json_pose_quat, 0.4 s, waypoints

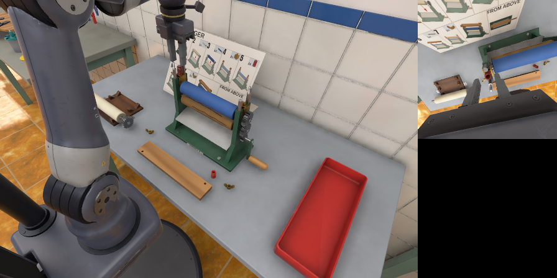R 492 137 278, 1 0 -100, 0 -100 0, 34. Camera 42 -352 607, 54 43 -73, 63 -77 2
{"arm": {"position": [0.492, 0.137, 0.278], "rotation": [0.001, 1.000, -0.002, 0.003], "gripper": 0.034}}

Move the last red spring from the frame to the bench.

{"arm": {"position": [0.491, 0.137, 0.249], "rotation": [0.000, 1.000, -0.002, 0.004]}}
